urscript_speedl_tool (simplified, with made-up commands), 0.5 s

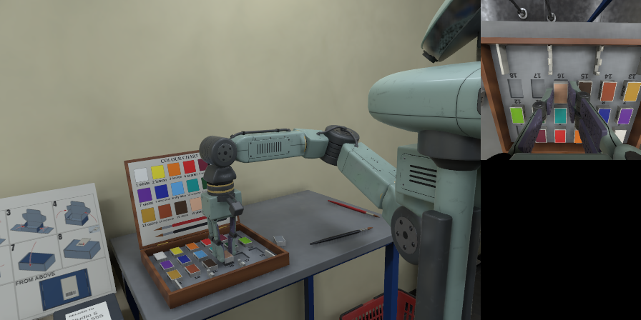R -59 377 757, 0 100 0, -86 0 -50, 24. Base. Camera 422, -1 20 98, 100 6 0

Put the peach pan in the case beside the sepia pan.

speedl(in_tool([0.001, 0.000, 0.037, 0.00, 0.00, 0.00]), a=5)
rq_move(225)
set_base([0.000, 0.000, 0.000])
